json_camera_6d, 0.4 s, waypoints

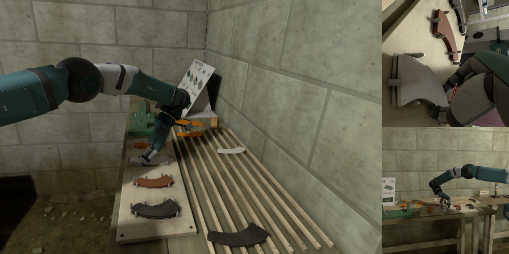R -152 109 765, -57 75 35, -7 38 -92, 14, tips 14 28 124, 15 69 125, 7 45 63. Base. Camera 425, 5 -92 -38
{"arm": {"position": [-0.152, 0.109, 0.765], "rotation": [0.822, 0.546, 0.164, -0.068, 0.380, -0.922], "gripper": 0.014, "thumb": [0.014, 0.028, 0.124], "index": [0.015, 0.069, 0.125], "middle": [0.007, 0.045, 0.063]}, "base": [0.000, 0.000, 0.000]}

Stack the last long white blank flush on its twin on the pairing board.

{"arm": {"position": [-0.152, 0.109, 0.765], "rotation": [0.824, 0.542, 0.167, -0.071, 0.390, -0.918], "gripper": 0.014, "thumb": [0.014, 0.026, 0.124], "index": [0.014, 0.071, 0.125], "middle": [0.007, 0.045, 0.063]}, "base": [-0.001, 0.000, 0.000]}
